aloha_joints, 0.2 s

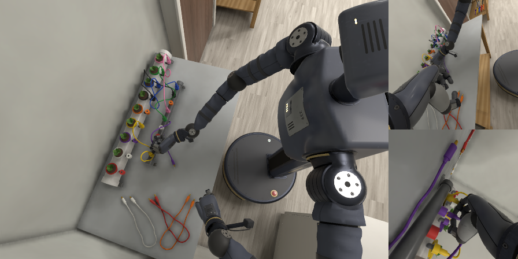R joints 34 8 -65 58 -76 -27 34, 677 -4 87, 95 -27 -17, 27 96 0, 0, tips 16 36 105, 19 57 107, 6 45 62, -10 43 56, -22 42 51. L joints 92 85 -113 123 105 -43 -46, 377 279 221, 0 0 -100, -35 94 0, 10, tips 18 -29 107, 18 -65 108, 6 -43 74, -10 -41 66, -21 -39 60. Torso joints 781. Base. Camera 396 277 1106, 6 -33 -94, -100 -3 -5
[1.603, 1.487, -1.974, 2.141, 1.836, -0.742, -0.798, 0.11, 0.018, -0.029, 0.107, 0.018, -0.065, 0.108, 0.006, -0.043, 0.074, -0.010, -0.041, 0.066, -0.021, -0.039, 0.060, 0.592, 0.142, -1.137, 1.007, -1.330, -0.464, 0.599, 0.00, 0.016, 0.036, 0.105, 0.019, 0.057, 0.107, 0.006, 0.045, 0.062, -0.010, 0.043, 0.056, -0.022, 0.042, 0.051, 0.781, 0.000, 0.000, 0.000]

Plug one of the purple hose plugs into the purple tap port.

[1.604, 1.486, -1.973, 2.140, 1.837, -0.743, -0.797, 0.11, 0.018, -0.029, 0.107, 0.018, -0.065, 0.108, 0.006, -0.044, 0.073, -0.010, -0.041, 0.066, -0.021, -0.040, 0.059, 0.583, 0.146, -1.132, 1.019, -1.319, -0.473, 0.582, 0.00, 0.017, 0.040, 0.103, 0.020, 0.052, 0.104, 0.006, 0.045, 0.062, -0.011, 0.042, 0.056, -0.022, 0.042, 0.051, 0.780, 0.000, 0.000, 0.000]
